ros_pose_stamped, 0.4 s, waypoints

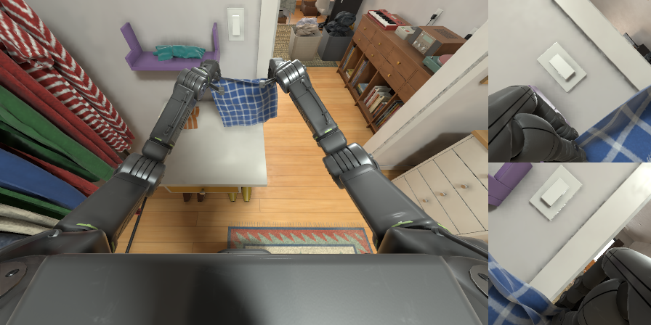R 761 -105 1105, 52 6 -85, 85 9 53, 0, tips 12 31 105, 18 41 105, 4 40 106, -11 38 102, -24 40 92. L 757 103 1106, 60 -13 -79, -77 17 -61, 0, tips 12 -34 106, 17 -44 106, 3 -40 107, -11 -38 102, -23 -40 92. Base. Head 0 57. Camera 124 0 1469, 54 0 -84, 0 -100 0
right_pose: {position: {x: 0.7606, y: -0.1051, z: 1.1046}, orientation: {x: 0.644, y: 0.715, z: 0.205, w: 0.181}}
right_gripper: {position: 0.0000}
right_thumb: {thumb_x: 0.0120, thumb_y: 0.0309, thumb_z: 0.1053}
right_index: {index_x: 0.0175, index_y: 0.0413, index_z: 0.1052}
right_middle: {middle_x: 0.0036, middle_y: 0.0398, middle_z: 0.1060}
right_ring: {ring_x: -0.0106, ring_y: 0.0381, ring_z: 0.1024}
right_little: {little_x: -0.0236, little_y: 0.0400, little_z: 0.0919}
left_pose: {position: {x: 0.7574, y: 0.1026, z: 1.1056}, orientation: {x: -0.594, y: 0.736, z: -0.252, w: 0.204}}
left_gripper: {position: 0.0000}
left_thumb: {thumb_x: 0.0119, thumb_y: -0.0340, thumb_z: 0.1058}
left_index: {index_x: 0.0168, index_y: -0.0436, index_z: 0.1059}
left_middle: {middle_x: 0.0032, middle_y: -0.0402, middle_z: 0.1068}
left_ring: {ring_x: -0.0105, ring_y: -0.0384, ring_z: 0.1024}
left_little: {little_x: -0.0235, little_y: -0.0403, little_z: 0.0916}
base: {forward: 0.0000, left: 0.0000, turn_left: 0.000}
head: {pan: 0.001, tilt: 1.000}

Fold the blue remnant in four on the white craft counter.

right_pose: {position: {x: 0.7699, y: -0.1017, z: 1.1043}, orientation: {x: 0.644, y: 0.714, z: 0.206, w: 0.181}}
right_thumb: {thumb_x: 0.0140, thumb_y: 0.0472, thumb_z: 0.0997}
right_index: {index_x: 0.0167, index_y: 0.0336, index_z: 0.1023}
right_middle: {middle_x: 0.0039, middle_y: 0.0355, middle_z: 0.1038}
right_ring: {ring_x: -0.0105, ring_y: 0.0388, ring_z: 0.1024}
right_little: {little_x: -0.0231, little_y: 0.0408, little_z: 0.0918}
left_pose: {position: {x: 0.7669, y: 0.1056, z: 1.1051}, orientation: {x: -0.594, y: 0.736, z: -0.252, w: 0.205}}
left_thumb: {thumb_x: 0.0137, thumb_y: -0.0522, thumb_z: 0.1002}
left_index: {index_x: 0.0164, index_y: -0.0324, index_z: 0.1016}
left_middle: {middle_x: 0.0039, middle_y: -0.0343, middle_z: 0.1037}
left_ring: {ring_x: -0.0105, ring_y: -0.0386, ring_z: 0.1024}
left_little: {little_x: -0.0233, little_y: -0.0406, little_z: 0.0918}
base: {forward: -0.0063, left: -0.0003, turn_left: 0.000}
